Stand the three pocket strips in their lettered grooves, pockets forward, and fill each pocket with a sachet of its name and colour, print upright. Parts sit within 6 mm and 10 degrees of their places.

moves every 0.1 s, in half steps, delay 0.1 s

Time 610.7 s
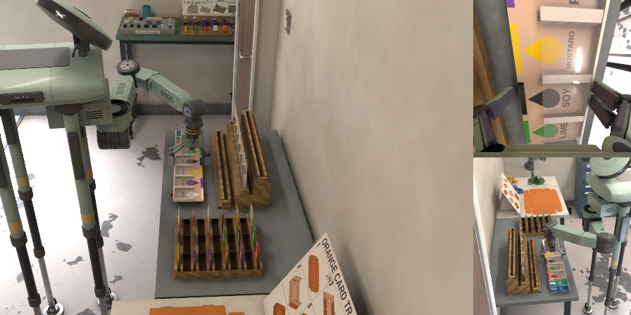C532 R465770663491600499401491490120e400700719

R512494502498500516500
R502488500497500530500
R498482500497500544500
R500478500495500552500
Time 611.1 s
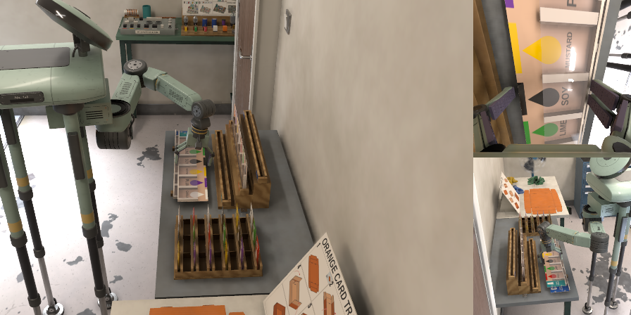C532 R467768663476597497403476490120e412698717

R502478500495500554500
R504478500495502554500e591488472
R506480500495502550500e583476466
R506484500497500538500e565486470
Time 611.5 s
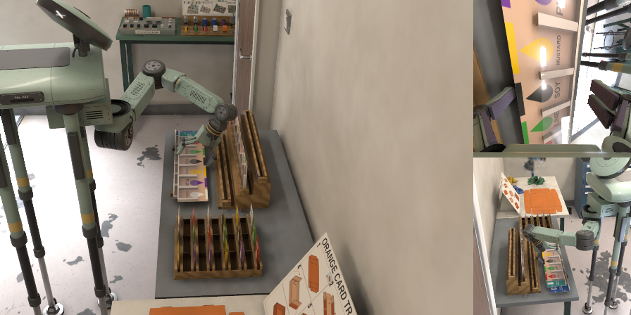C532 R467763663440580494421439493120e431695712

R498492500499500522500
R492498500
R492500500
R494494500
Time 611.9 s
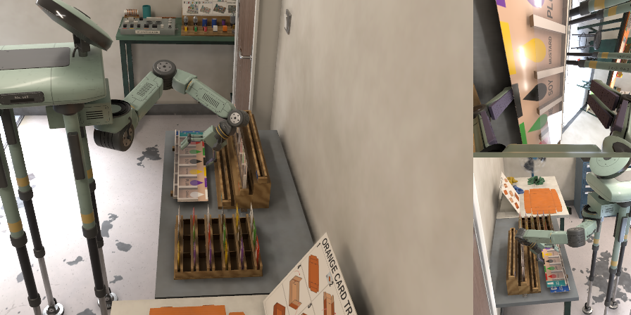C532 R467762663429570493430429494120e434695710

R496474500
R494452498
R486440498
R476438499
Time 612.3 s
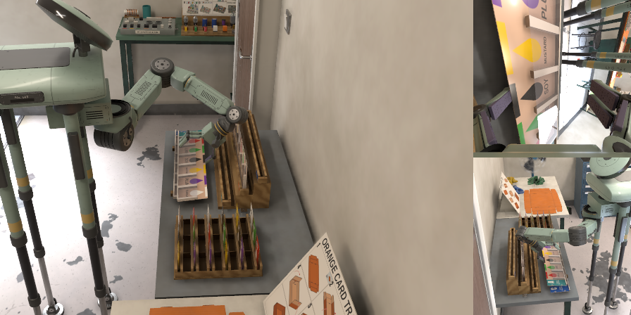C532 R465755663429571493430429493120e431690710

R468442497
R462446497500500498500e454474505
R454464495503500478500e422476512
R448484495505500458500
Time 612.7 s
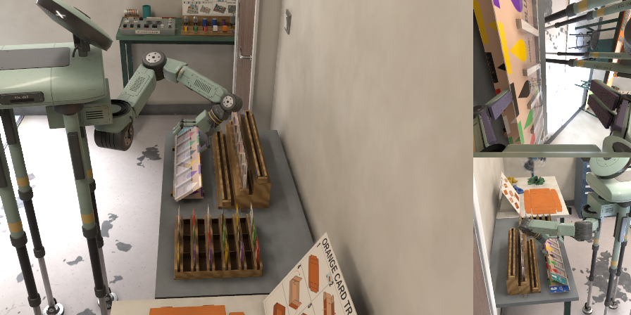C532 R458743662432573494427432493120e419684711

R450494495505500452500
R458500497503498458495
R476504499501498468500
R494508500500500480474
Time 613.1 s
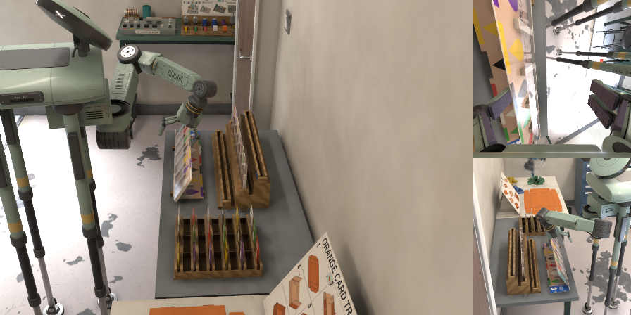C532 R448742661459591497409459491117e396683713

R504508500500500490500
R508504500500500498469
R508500500
R510500502500500500471
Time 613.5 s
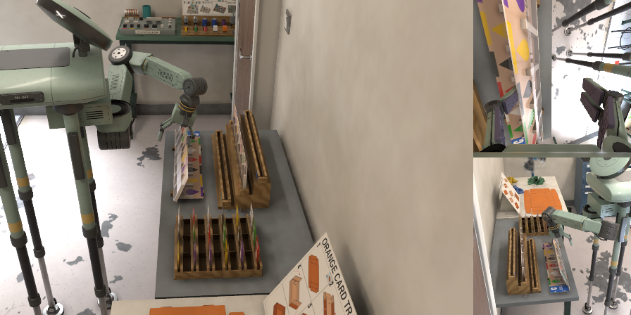C532 R449743661466594497406466491092e395684713

R514500502
R516500502500500500475
R516500502
R514502502500500500480
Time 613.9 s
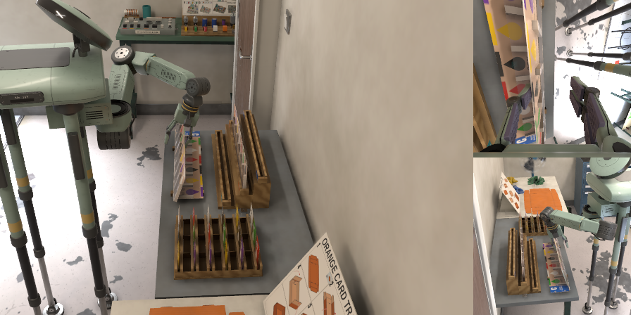C532 R452743661466594497407466491055e398684713

R514502502
R516504502500500500477
R516504502e514494498
R514506502500500500479
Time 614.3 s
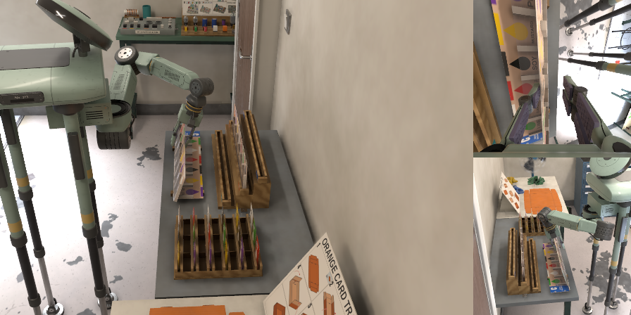C532 R455744662466594497407465491030e401683713

R514506502
R514506502500500500477
R512506500
R510506500
